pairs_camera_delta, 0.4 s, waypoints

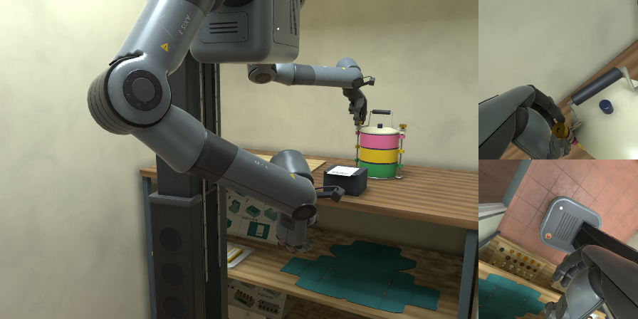R 160 161 935, 46 17 87, -37 93 1, 35, tips 17 21 124, 26 72 125, 6 73 124, -15 73 121. L 461 -149 1595, 1 98 20, -54 17 -83, 24, tips 17 -27 123, 25 -68 125, 6 -67 124, -14 -43 56. Base. Camera 1244, -1 -98 -21

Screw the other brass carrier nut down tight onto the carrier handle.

R: position x=+1 y=+0 z=+0 rotation rx=+0.0 ry=+0.0 rz=+0.0 grip=-1 thumb thumb_x=+0 thumb_y=+0 thumb_z=+0 index index_x=+0 index_y=+0 index_z=+0 middle middle_x=+0 middle_y=+0 middle_z=+0 ring ring_x=+0 ring_y=+0 ring_z=+0 | L: position x=+4 y=-1 z=+0 rotation rx=+0.1 ry=-50.6 rz=-10.6 grip=+2 thumb thumb_x=+0 thumb_y=+1 thumb_z=+0 index index_x=+0 index_y=-1 index_z=+0 middle middle_x=+0 middle_y=-1 middle_z=+0 ring ring_x=+0 ring_y=+2 ring_z=+6 | base forward=+0 left=+0 turn_left=+0.0
